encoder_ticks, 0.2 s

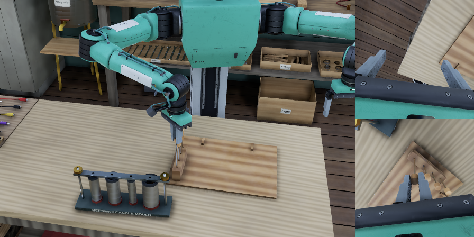R joints 102 41 -104 94 99 -83 109, 625 -223 974, 0 0 -100, -84 -54 -1, 15. L joints 101 54 -92 91 97 -97 37, 622 356 1048, 0 0 -100, 0 -100 0, 110. Torso joints 599. Camera 1808 -307 1923, -81 6 -59, 8 100 -1
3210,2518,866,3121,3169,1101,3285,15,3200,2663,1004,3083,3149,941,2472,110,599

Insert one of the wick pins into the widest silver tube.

3234,2514,889,3067,3193,1055,3226,0,3200,2662,1004,3082,3149,941,2471,110,599
